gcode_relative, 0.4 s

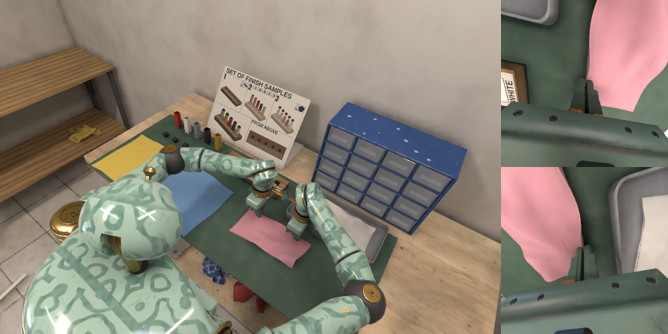R 535 -145 28, -1 0 -100, 100 -1 -1, 2. L 531 8 28, 0 -1 -100, -100 0 0, 2. Base. Camera 8 -300 884, 57 39 -72, 61 -79 5

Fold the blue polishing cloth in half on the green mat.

T1 G91 G1 X3.2 Y-0.1 Z5.7 A-0.2 B0.0 C0.0 S26.3
T2 G91 G1 X3.4 Y0.3 Z5.1 A0.0 B0.0 C0.0 S26.3
